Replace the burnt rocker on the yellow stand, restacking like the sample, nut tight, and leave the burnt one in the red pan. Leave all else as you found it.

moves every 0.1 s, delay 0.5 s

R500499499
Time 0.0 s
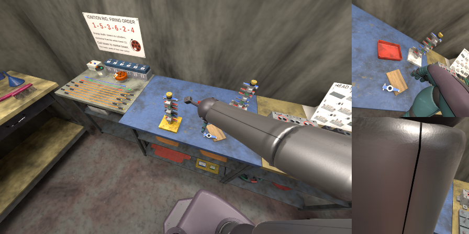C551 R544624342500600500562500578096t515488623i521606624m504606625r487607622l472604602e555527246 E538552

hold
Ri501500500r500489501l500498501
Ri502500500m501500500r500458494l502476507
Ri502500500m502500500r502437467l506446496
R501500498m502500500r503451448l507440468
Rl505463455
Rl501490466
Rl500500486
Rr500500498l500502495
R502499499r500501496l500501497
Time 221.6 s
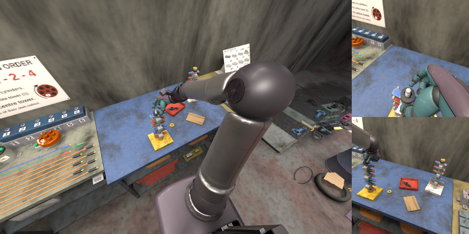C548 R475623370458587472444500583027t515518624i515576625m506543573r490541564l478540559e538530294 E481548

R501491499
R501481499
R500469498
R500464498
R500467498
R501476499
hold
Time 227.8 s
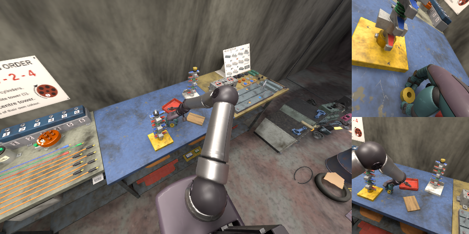C548 R495690400500600500400500500029t515523624i524567626m506567625r490540566l478539560e551577346 E481548

R501455498500497500500t500512498i499493499m500495499r500500497
R501446497500493500500t501514497i499492498m500494498r500500497l501500497
R501440496500487500500t501516496i499491497m500492497r500500497
R501436495500482500500t502518495i499490497m500491497r500500497l500500498
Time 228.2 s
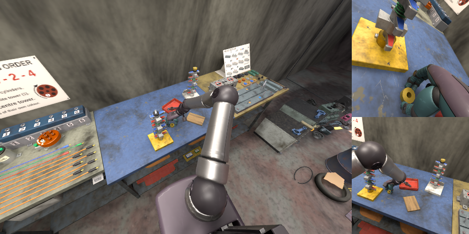C548 R495689400500600500400500500027t515525624i524566625m506567625r490540565l479539559e551576345 E481548

R502434494500479500500t502520494i498490497r500501497l500500498
R503434493500477500500m499491497l500500498
R503433493499476500500r500501498l500501498
R503433493499476500500
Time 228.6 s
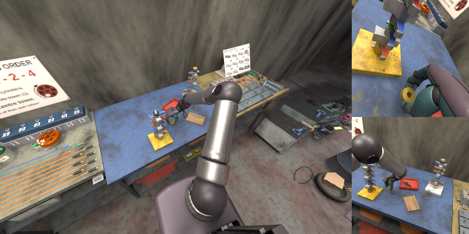C548 R495675399500600500400500496026t515525624i524565625m506567625r490540561l479539555e550567340 E481548

R502433494499476499500
R502433493500476499500r499501499l500501499
R501433493500476500500
R502433493500476500500
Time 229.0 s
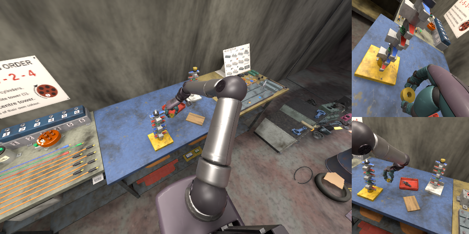C548 R495656398500600501403500476025t515526624i524565625m506566625r490541558l479539553e549561337 E481548

R500437491499476500500r500502499l500501499
R496443488499476500500
R490453482499476500500
R483463476500476500500
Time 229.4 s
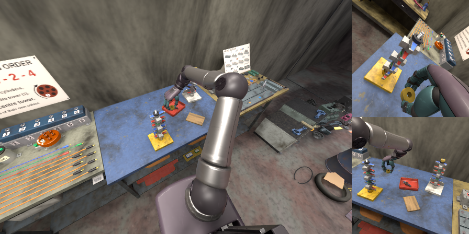C548 R496632396500600500414500448025t515526624i523565625m506566625r490541557l478541552e546556333 E481548

R476474469500477499500
R469485462500477499500
R463494458500477500500
R461500455500477500500
